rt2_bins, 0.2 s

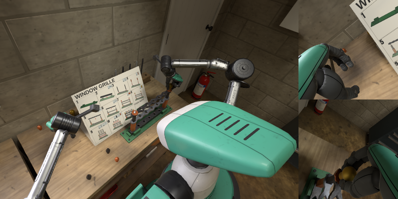R 436 -335 213, -1 2 -100, -20 -98 -2, 13, tips 16 32 125, 24 62 125, 6 59 125, -9 41 58, -20 35 59. L 522 236 213, 1 -2 -100, -100 1 -1, 39, tips 15 -20 124, 24 -74 126, 7 -74 125, -10 -40 66, -21 -39 59. Base. Camera 98 321 815, 41 -57 -71, -71 -69 15

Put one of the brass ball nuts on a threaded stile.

0 128 128 129 127 127 207 208 128 126 128 128 129 128 128 131 128 128 128 128 128 128 128 128 128 128 128 128 128 150 128 128 128 128 128 128 128 128 128 128 128 128 128 128 128 128 128 128
